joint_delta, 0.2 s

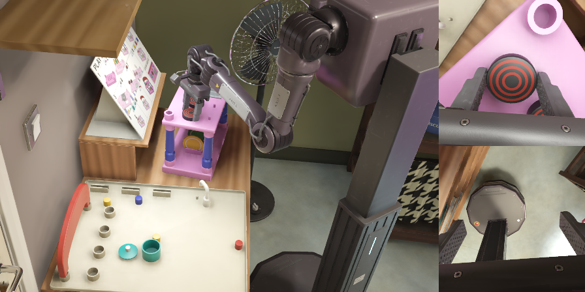R joints 120 44 -112 120 -79 18 163, 409 -172 1220, 0 0 -100, 0 -100 0, 110. L joints -1 7 7 105 -1 -104 86, 437 319 1005, 0 13 -99, 100 3 1, 58. Torso joints 935. Base. Camera -754 1027 1995, 64 -45 -63, -53 -85 7

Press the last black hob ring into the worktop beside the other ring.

R502500501500499502500500 L503494506500501492493511 T499 B500500500
